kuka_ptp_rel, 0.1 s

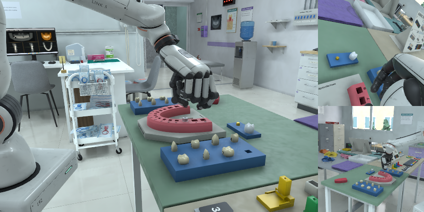R joints -26 1 110 -56 63 59, 583 149 85, 0 -1 -100, 87 -50 0, 14, tips 24 42 155, 25 92 156, 9 61 105, -14 59 91, -30 55 83. Torso joints 355. Base. Camera 571 -543 301, -12 95 -28, 99 12 -2

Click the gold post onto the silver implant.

PTP_REL {A1 1.74, A2 2.17, A3 -2.48, A4 5.34, A5 -4.93, A6 -8.29}
GRIP(13.3)
SET_little({little_x -0.2, little_y 0.5, little_z 1.1})
